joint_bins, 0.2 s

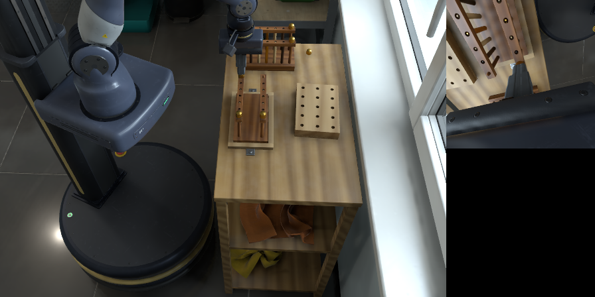R joints -40 29 107 0 45 -74, 339 234 133, 0 0 -100, -91 -41 0, 0. Torso joints 466. Base. Camera 749 -577 992, -31 51 -80, 88 47 -4

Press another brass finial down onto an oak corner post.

128 125 127 128 132 128 0 128 128 128 128
